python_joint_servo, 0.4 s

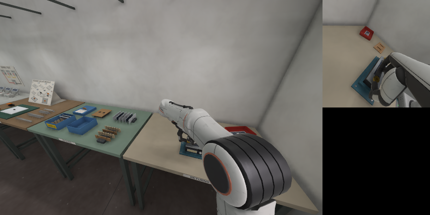R joints -24 15 92 -72 110 83, 571 74 62, 0 -5 -100, 2 -100 5, 12, tips 25 42 155, 25 87 155, 9 64 89, -15 61 79, -31 60 72. Torso joints 279. Base. Camera 32 171 576, 88 14 -45, 15 -99 0
arm.servo_j([-0.423, 0.259, 1.610, -1.253, 1.926, 1.441])
arm.gripper.move(0.012)
arm.move_thumb(0.025, 0.042, 0.155)
arm.move_index(0.025, 0.087, 0.155)
arm.move_middle(0.009, 0.064, 0.089)
arm.move_ring(-0.015, 0.061, 0.079)
arm.move_little(-0.031, 0.060, 0.072)
torso.move(0.279)
base.move(0.000, 0.000, 0.000)

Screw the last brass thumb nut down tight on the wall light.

arm.servo_j([-0.383, -0.037, 1.962, -1.082, 1.223, 1.161])
arm.gripper.move(0.018)
arm.move_thumb(0.025, 0.039, 0.155)
arm.move_index(0.025, 0.091, 0.156)
arm.move_middle(0.009, 0.063, 0.092)
arm.move_little(-0.031, 0.059, 0.073)
